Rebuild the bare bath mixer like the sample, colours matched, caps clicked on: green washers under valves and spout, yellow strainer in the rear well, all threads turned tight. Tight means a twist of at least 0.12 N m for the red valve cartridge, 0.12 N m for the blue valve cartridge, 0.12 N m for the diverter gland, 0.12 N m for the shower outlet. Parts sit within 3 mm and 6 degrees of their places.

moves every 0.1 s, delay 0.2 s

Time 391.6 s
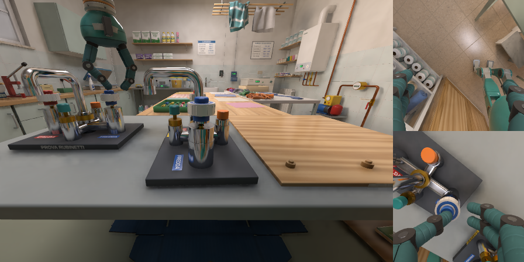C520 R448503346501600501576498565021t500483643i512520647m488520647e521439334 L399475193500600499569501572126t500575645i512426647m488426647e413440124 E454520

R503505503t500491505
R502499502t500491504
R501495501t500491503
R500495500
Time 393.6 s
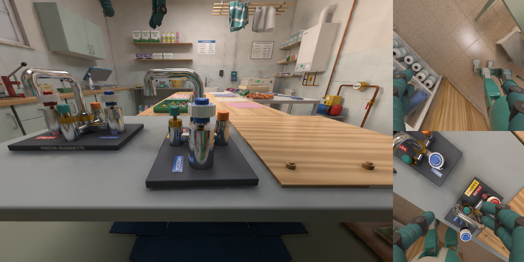C520 R472469332503600503576496564070t500456645i512542647m488543647e544422330 L399476193500600499569501572126t500575645i512426647m488426647e414440124 E454520

hold
hold
hold
hold
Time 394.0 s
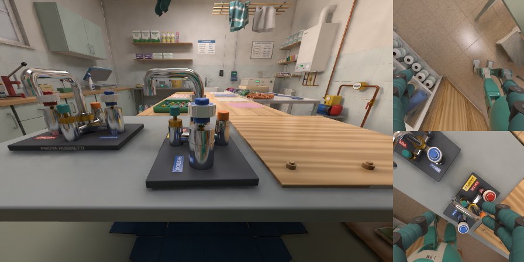C520 R475465330503600503576496565070t500456645i512542647m488543647e547421330 L399476193500600499569501572126t500575645i512426647m488426647e414440124 E454520

hold
hold
hold
hold
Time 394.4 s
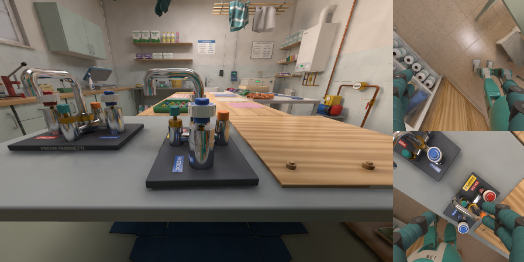C520 R475465330503600502576496565070t500456645i512542647m488543647e547421330 L399476193500600499569501572126t500575645i512426647m488426647e414440124 E454520

hold
hold
hold
hold
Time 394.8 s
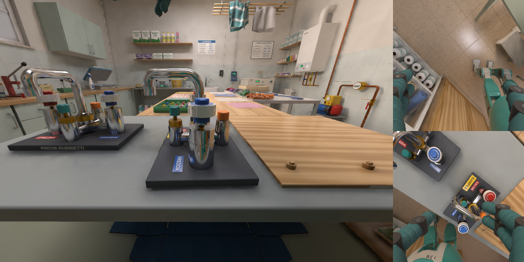C520 R475465330503600502576496565070t500456645i512542647m488543647e546421330 L399476193500600499569501572126t500575645i512426647m488426647e414440124 E454520

done
